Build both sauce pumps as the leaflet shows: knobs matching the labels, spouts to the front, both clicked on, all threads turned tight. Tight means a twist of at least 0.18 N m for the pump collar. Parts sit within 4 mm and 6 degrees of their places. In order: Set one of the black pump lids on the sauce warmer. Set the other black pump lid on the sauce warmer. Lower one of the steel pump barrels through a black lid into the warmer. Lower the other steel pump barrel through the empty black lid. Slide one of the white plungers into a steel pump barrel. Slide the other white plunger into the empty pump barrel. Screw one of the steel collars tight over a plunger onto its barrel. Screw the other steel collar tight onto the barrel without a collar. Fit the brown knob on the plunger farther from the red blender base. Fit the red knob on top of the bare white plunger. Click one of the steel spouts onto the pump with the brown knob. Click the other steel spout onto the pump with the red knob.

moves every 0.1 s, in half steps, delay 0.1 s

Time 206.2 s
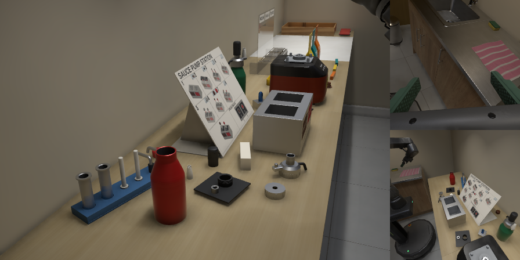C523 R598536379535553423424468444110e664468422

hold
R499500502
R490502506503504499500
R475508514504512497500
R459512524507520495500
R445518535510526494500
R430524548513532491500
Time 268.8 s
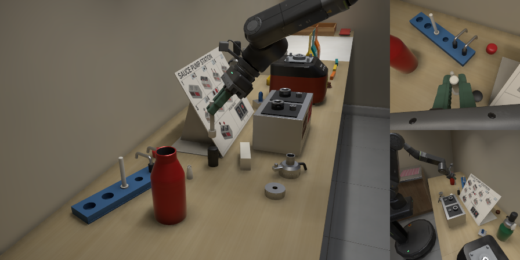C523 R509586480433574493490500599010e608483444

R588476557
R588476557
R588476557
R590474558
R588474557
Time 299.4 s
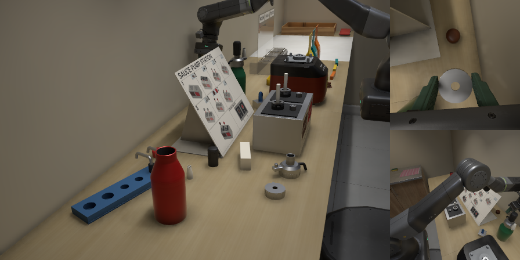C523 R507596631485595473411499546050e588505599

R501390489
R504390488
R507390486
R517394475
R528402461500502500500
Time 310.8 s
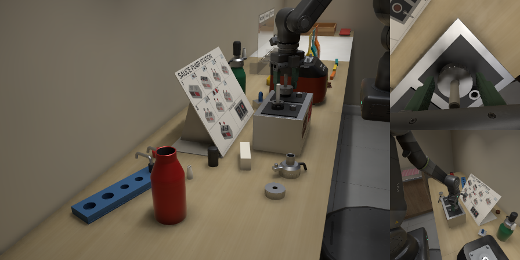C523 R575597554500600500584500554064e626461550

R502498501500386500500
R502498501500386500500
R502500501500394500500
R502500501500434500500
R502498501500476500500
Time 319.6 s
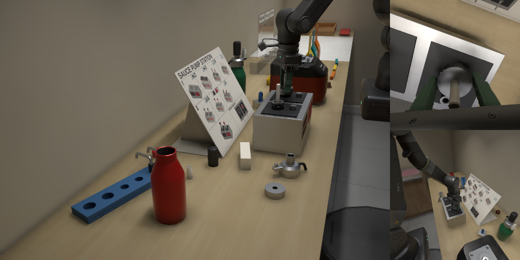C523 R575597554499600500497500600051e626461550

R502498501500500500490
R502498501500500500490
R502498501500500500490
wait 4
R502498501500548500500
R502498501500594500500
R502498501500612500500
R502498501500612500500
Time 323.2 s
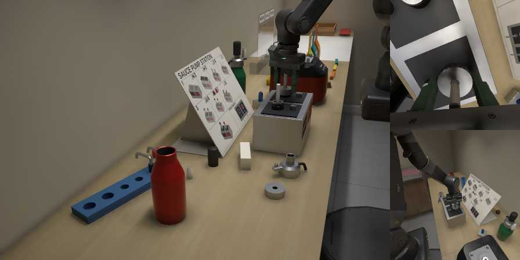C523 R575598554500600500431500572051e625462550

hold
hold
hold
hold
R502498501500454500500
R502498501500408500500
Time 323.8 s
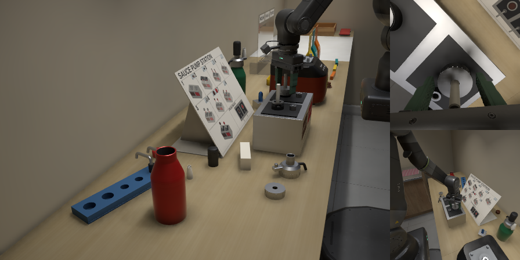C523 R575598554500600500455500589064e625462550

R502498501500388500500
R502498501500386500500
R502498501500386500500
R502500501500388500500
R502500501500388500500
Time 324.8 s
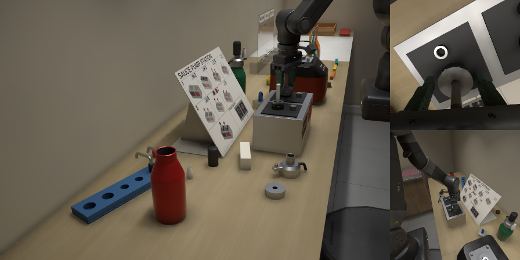C523 R575598554500600500437500422064e625462550

R502500501500388500500
R502498501500386500500
R502498501500386500500
R502498501500388500500
R502500501500388500500
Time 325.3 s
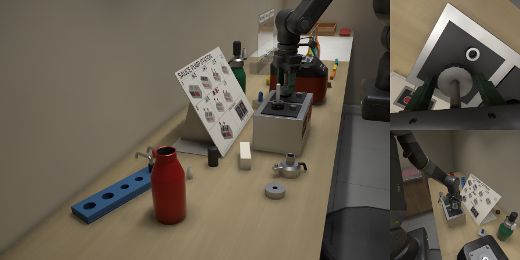C523 R575598554500600500536500407064e625462550

R502500501500386500500
R502498501500386500500
R502498501500386500500
R502498501500386500500
R502500501499388502500
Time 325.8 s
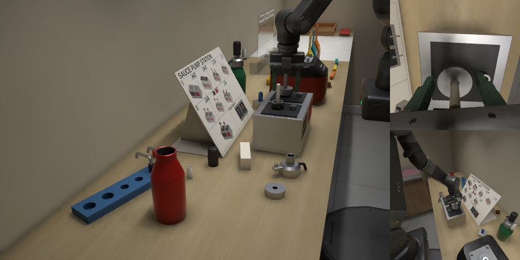C523 R575598554500600500599500484064e625462550

R502500501499388502500
R502498501502386501500
R502498501502386501500
R502498501500386500500
R502500501500388500500
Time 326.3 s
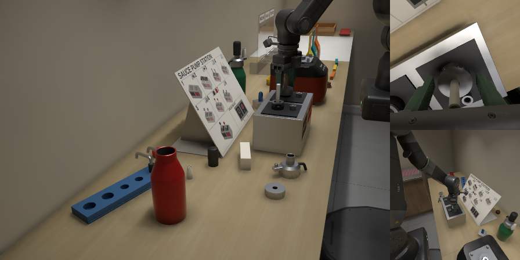C523 R575598554500600500555500583064e625462550

R502500501500396500500
R502498501500432500500
R502498501
hold
R502500501500500500460
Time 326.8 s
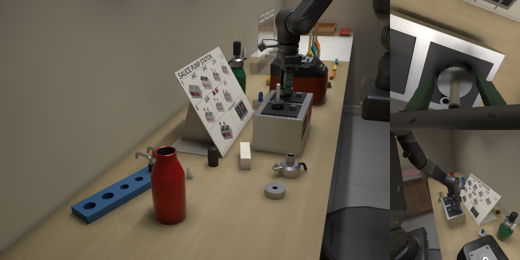C523 R575598554500600500497500600064e625462550

R502498501500500500460
R502498501500500500460
R502498501500500500460
R502498501500500500490
R502498501500500500490
R502498501500500500490
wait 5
R502498501500546500500
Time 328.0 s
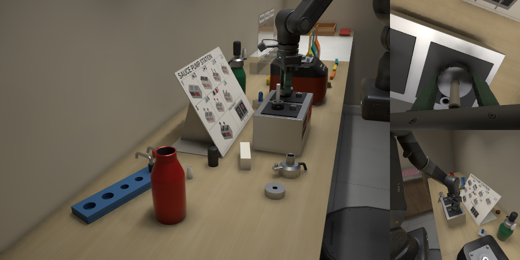C523 R575598554500600500497500600051e625462550

R502498501499594502500
R502498501499612502500
R502500501500612500500
R503500499500614500500
R503500499499614502500
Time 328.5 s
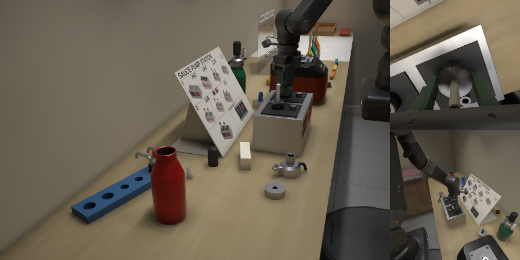C523 R575598554500600500573499568051e625462550

R502500501499614502500
R502500501499614502500
R502500501499612502500
R502500501499612502500
R502500501499614502500
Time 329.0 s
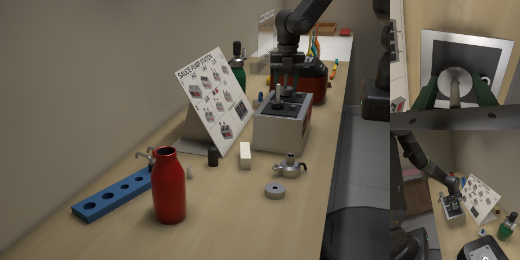C523 R575598554501600500596500471051e625462550

R502500501499614502500
R502500501502614501500
R502500501502614501500
R502500501500612500500
R502500501500612500500
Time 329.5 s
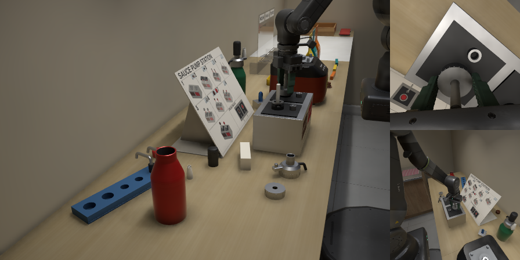C523 R575598554500600500513500401051e625462550

R502500501500614500500
R502500501500614500500
R502500501500612500500
R502500501500614500500
R502500501500614500500
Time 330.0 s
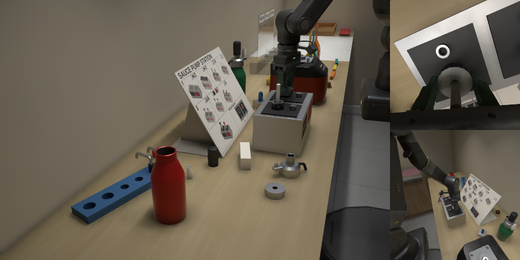C523 R575598554500600500428500431051e625462550

R502500501500614500500
R502500501500614500500
R502500501500612500500
R502500501500612500500
R502500501500614500500
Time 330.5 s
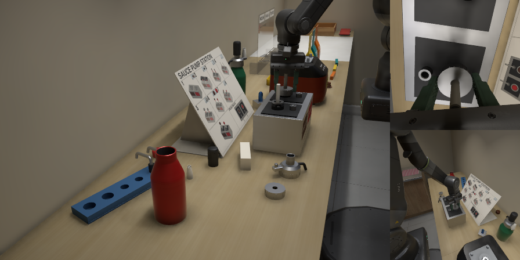C523 R575598554500600500407500537051e625462550

R502500501500614500500
R502500501500606500513
R502500501500566500500
R502500501500526500500
hold
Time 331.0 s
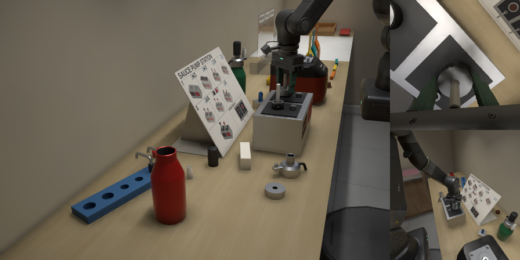C523 R575598554500600500454500589057e625462550

hold
hold
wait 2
R502498501500454500500
R502498501500408500500
R502498501500390500500
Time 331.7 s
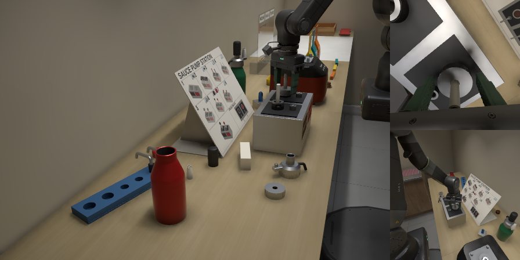C523 R575598554500600500436500577064e625462550

R502498501500390500500
R502498501500390500500
R502500501500388500500
R502500501500388500500
R502500501500390500500
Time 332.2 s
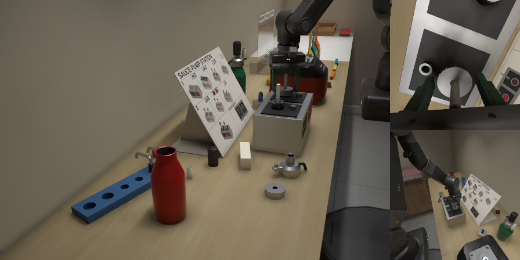C523 R575598554500600500401500486064e625462550

R502498501500390500500
R504498502500388500500
R502498501500388500500
R502500501500390500500
R502500501500390500500
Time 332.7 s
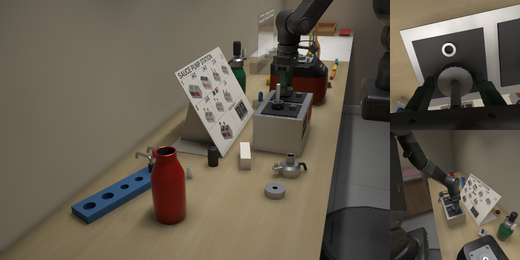C523 R575598554500600500460500408064e625462550

R502498501500390500500
R502498501500388500500
R502498501500388500500
R502500501502390501500
R502500501502390501500
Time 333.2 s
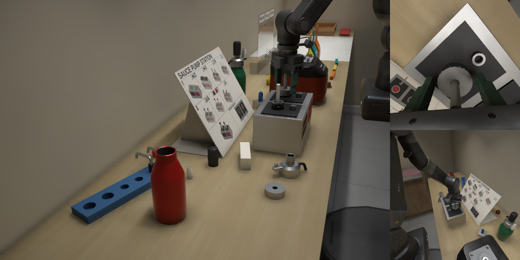C523 R575598554500600500558500418064e625462550

R503498499500388500500
R502498501500388500500
R502498501500390500500
R504500502500390500500
R502500501500390500500
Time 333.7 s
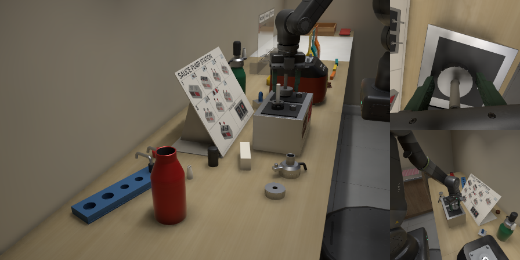C523 R575598554500600500600500506064e625462550

R502500501500388500500
R502498501500388500500
R502498501500390500500
R502498501499390502500
R502498501499396502500
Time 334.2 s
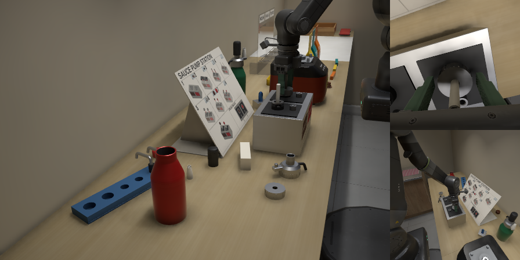C523 R575598554500600500547500588064e625462550

R502498501500434500500
R502500501500476500500
hold
R502498501500500500460
R502498501500500500460
R502498501500500500460
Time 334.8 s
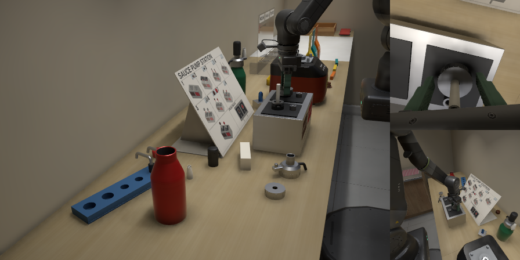C523 R575598554500600500509500600064e625462550

hold
R502498501500500500460
R502498501500500500490
R502498501500500500490
R502498501500500500490
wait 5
R502498501500544500500
R502500501500588500500
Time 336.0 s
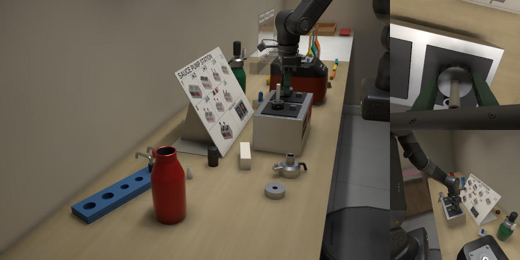C523 R575598554500600500512500599051e625462550

R502500501500604500500
R502500501500604500500
R502500501500606500500
R502500501500600500500
R502500501500564500500
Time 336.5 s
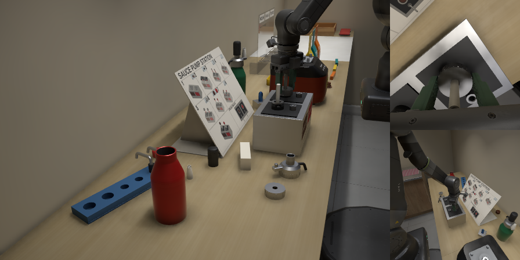C523 R575598554500600500588500548051e625462550

hold
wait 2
R503500499500504500515
hold
hold
R502500501500502500500
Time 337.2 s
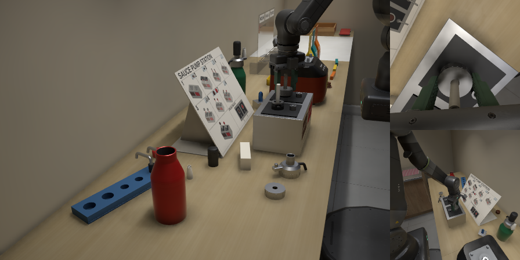C523 R575598554500600500595500531052e625462550

R502498501
hold
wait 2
R502482501
R503464499
R506450492
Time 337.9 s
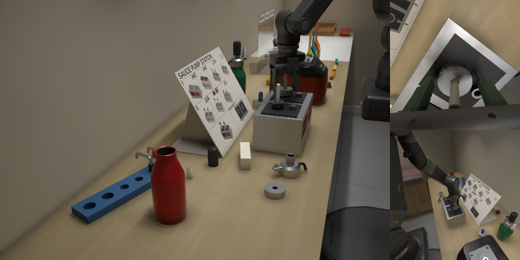C523 R575596554500600500595500531066e628460551

R511446478500500500503
R517444453
R522448428
R520456410
R510466398
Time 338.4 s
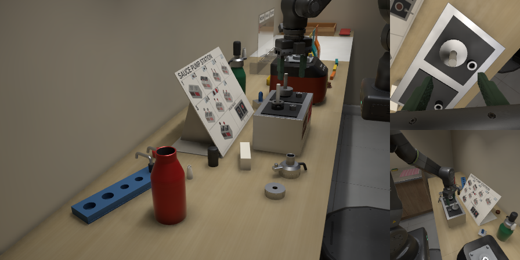C523 R578582542500600500595500531069e641455548

R499476394
R489484392
R482492393
R475496392498502499500
R473500393
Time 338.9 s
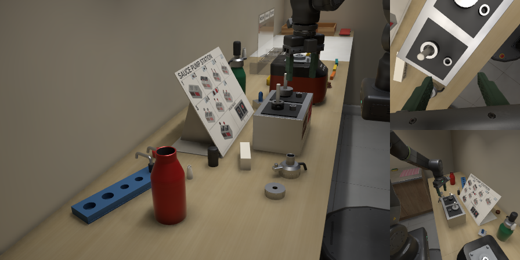C523 R577578516500600501595500531069e641457539

R471506396499500502503
R468514397499500502500
R465522400
R462534405498500499500
R462544410
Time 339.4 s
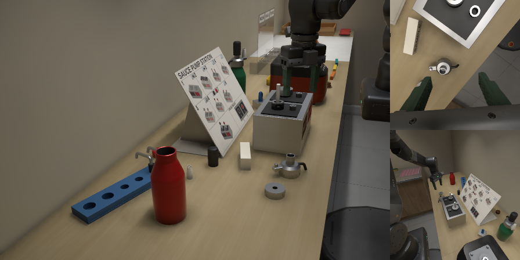C523 R568580488500600501596500530072e633465524

R459554415
R459560421
R457568430
R457572434
R459574438
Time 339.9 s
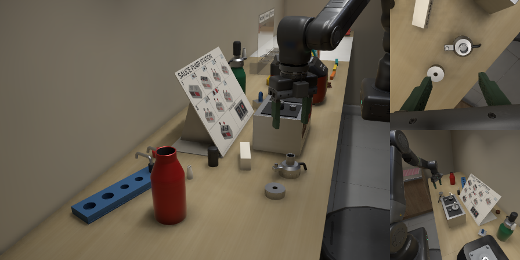C523 R557596465500600501595499530072e620483506

R462574441
R469572454
R477570466
R487556480
R495542493
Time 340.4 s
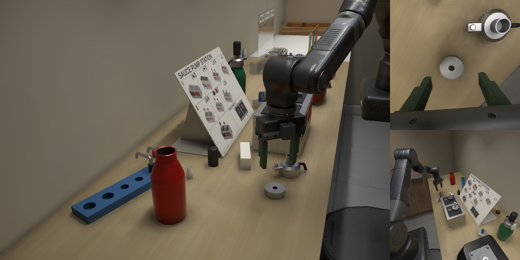C523 R547617450500600500595499530072e610507493

R500520500
R502506501
hold
hold
R499510502500502500500
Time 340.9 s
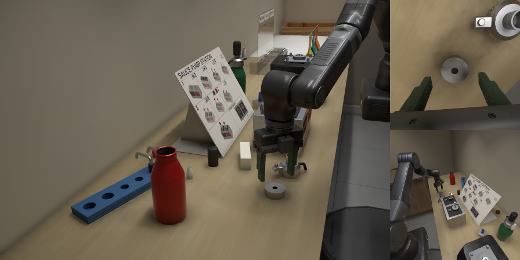C523 R547621450500600500595500530072e609508492

R499526502
R501538503
R503542504
R502534501
R502524501
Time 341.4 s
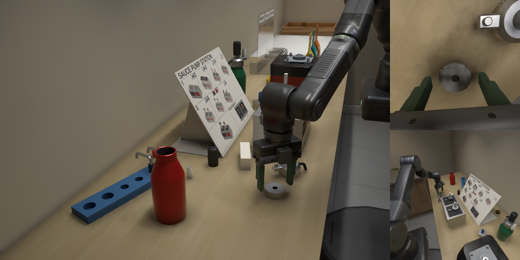C523 R547630450500600500596500529072e608513491

R502510501
hold
hold
R502498501499500502460
R502498501499500502460
R502498501500500500460
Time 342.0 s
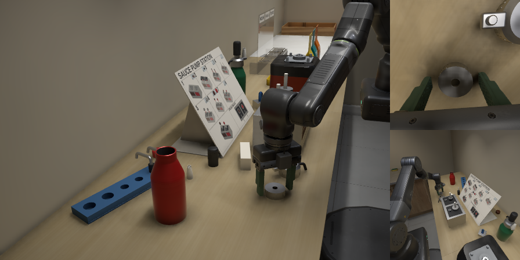C523 R547632450500600500596500529058e607515490

R501498503500500500460
R501498503500500500490
R502498501500500500490
R502498501500500500490
hold
hold
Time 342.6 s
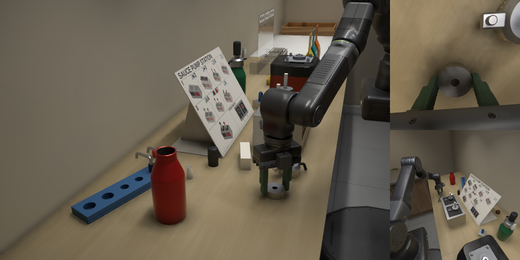C523 R547632450500600500596500529051e607515490

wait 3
R501482503
R502462505
R505436513
R506418523
R507404530500498500500
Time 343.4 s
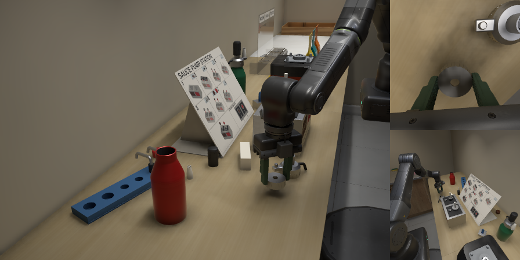C523 R547623452500600500596500529051e609510492

R508398533
R508396533
R508398533500498500500
R510398534
R510400538501498498500
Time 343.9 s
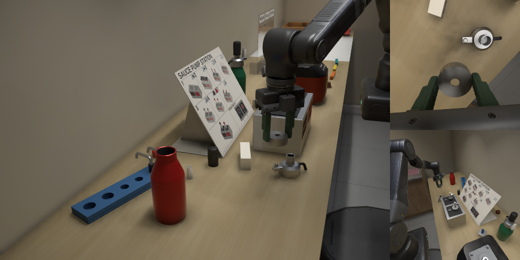C523 R549597460500600500595501531051e615491502

R512404548501498498500
R514412558500496500500
R517424573502494501500
R519442588
R522464596500496500500
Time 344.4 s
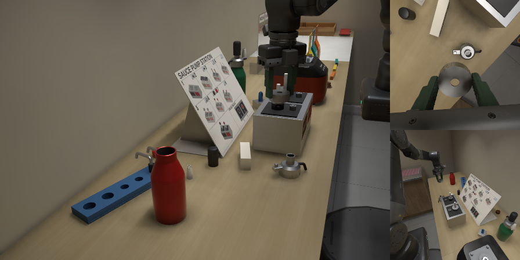C523 R552574476500600500594500534051e623475515

R521482602500494500500
R522494605500494500500
R524502605500494500500
R525508604500494500500
R523514603503494499500
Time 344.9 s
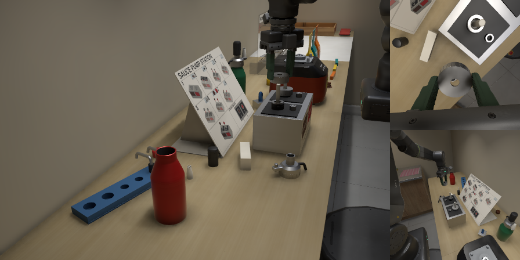C523 R558571503500600499592500538051e630464531

R522522596503494499500
R519530583500496500500
R513532555500498500500
R507528530
R504516511
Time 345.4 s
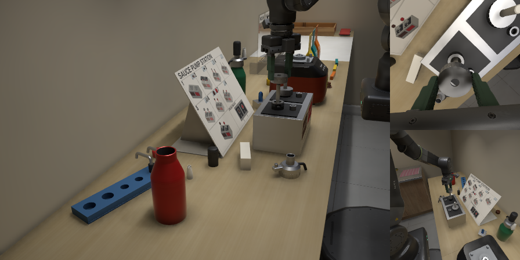C523 R562578523500600500591500542051e632460540

hold
hold
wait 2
R502510501499498502500
R503522504
R503526504
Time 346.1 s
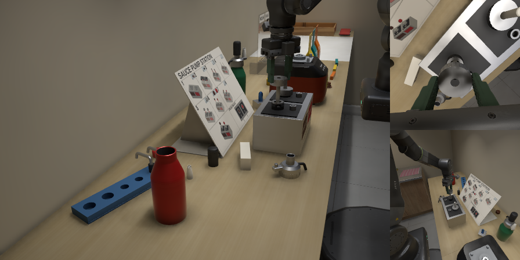C523 R562581524500600500591500542051e630461540

R502524501
R503534499
R503546499
R502544501
R502534501
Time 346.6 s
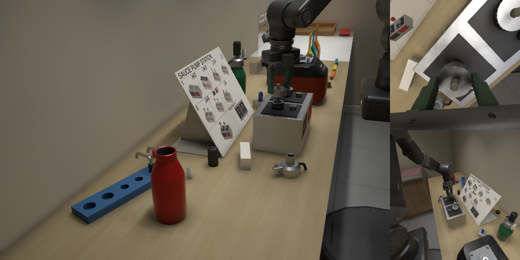C523 R562590523500600500590500543051e625465537

R502526501
R502520501500508500500
R502512501500546500500
R502502501500586500500
R502502501500606500500
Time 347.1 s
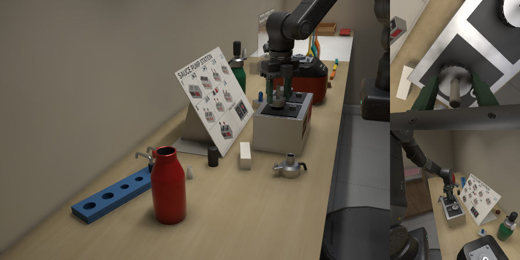C523 R562597523500600500598500522051e621468535

R502502501500610500500
R502502501500610500500
R502502501499610502500
R502502501499612502500
R502502501500612500500
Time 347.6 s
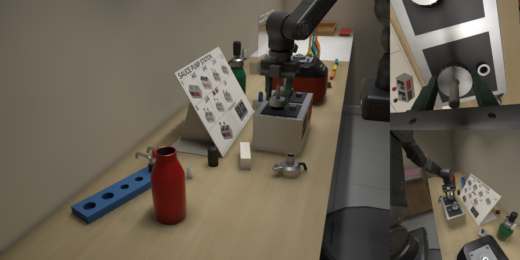C523 R562597523500600500578500437051e621468535

R502502501500612500500
R503502499500612500500
R503502499500612500500
R503502499499610502500
R502502501499610502500
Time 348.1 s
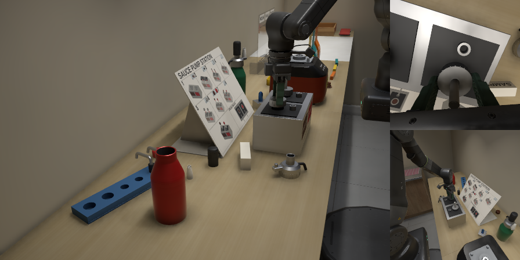C523 R562597524500600500487500401051e621468535

R503502499498612499500
R503502499497612501500
R503502499497612501500
R503502499497610501500
R502502501499610502500
